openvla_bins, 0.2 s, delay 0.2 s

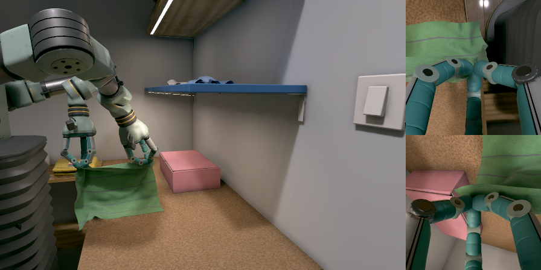R -184 83 845, 29 82 50, -91 7 42, 0, tips 0 -9 143, 6 3 142, -7 5 143. L -375 93 784, 8 99 -6, -75 2 -66, 1, tips 0 9 143, 8 -3 143, -7 -3 143. Base. Camera 385, 1 -99 -17

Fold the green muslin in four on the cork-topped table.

125 138 140 128 128 128 16 128 128 128 128 128 128 128 128 128 125 138 140 128 128 128 15 128 128 128 128 128 128 128 128 128 128 128 128
